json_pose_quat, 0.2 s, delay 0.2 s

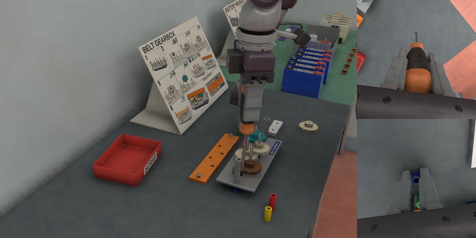R 474 -146 867, 1 0 -100, -100 0 -1, 14. L 323 355 1181, 0 0 -100, -53 85 0, 30. Base. Camera 127 1055 1541, 38 -79 -47, -90 -45 2
{"right": {"position": [0.474, -0.146, 0.867], "rotation": [0.002, -0.707, 0.708, -0.002], "gripper": 0.014}, "left": {"position": [0.323, 0.355, 1.181], "rotation": [0.002, 0.275, -0.961, 0.002], "gripper": 0.030}, "base": [0.000, 0.000, 0.000]}

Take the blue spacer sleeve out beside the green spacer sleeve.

{"right": {"position": [0.473, -0.146, 0.863], "rotation": [0.004, -0.707, 0.708, -0.003], "gripper": 0.000}, "left": {"position": [0.323, 0.355, 1.182], "gripper": 0.021}}
